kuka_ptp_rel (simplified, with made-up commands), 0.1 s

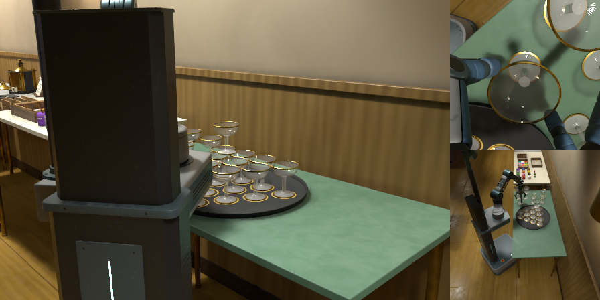R joints -59 45 45 95 0 40 42, 557 244 800, 0 0 -100, 89 -47 0, 84, tips 0 -52 158, 126 0 136, 0 51 158, -126 0 136. Torso joints 584. Base. Camera -918 -350 1227, 95 19 -26, 19 -98 -2

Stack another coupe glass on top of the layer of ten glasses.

PTP_REL {A1 0.00, A2 -0.01, A3 -0.03, A4 -0.02, A5 0.00, A6 0.06, A7 0.01}
GRIP(68.7)
